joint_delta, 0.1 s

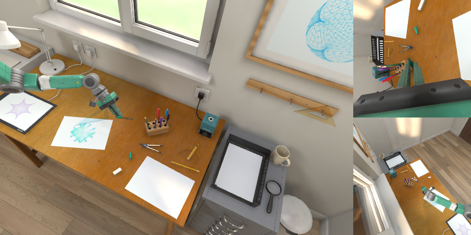R joints 43 -26 -77 97 -57 -59 114, 354 299 907, 69 -11 -72, -70 -34 -62, 10. Torso joints 428. Base. Camera 861 -249 1826, -19 58 -79, 91 41 8

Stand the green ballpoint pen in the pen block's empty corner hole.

R616511349451464456360490 B500500500
